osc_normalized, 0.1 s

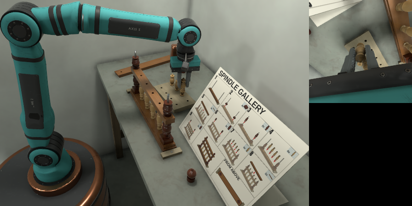R 692 -42 150, 0 0 -100, -100 7 0, 23. Camera 413 -864 718, 15 78 -61, 98 -19 0

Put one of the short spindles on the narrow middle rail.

[-0.098, -0.094, 0.094, 0.000, 0.000, 0.000, 0.99]
